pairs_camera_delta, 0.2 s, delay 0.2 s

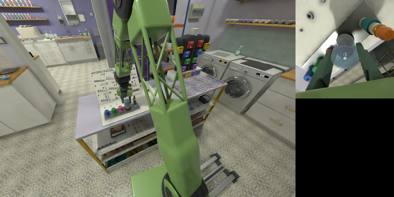R -174 37 824, -1 76 65, 100 5 -5, 49. Base. Head -16 40. Camera 1495, 0 -77 -64

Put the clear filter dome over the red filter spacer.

position x=+0 y=+5 z=+4 grip=-3 | base forward=+0 left=+0 turn_left=+0.0 | head pan=-0.1 tilt=+0.0
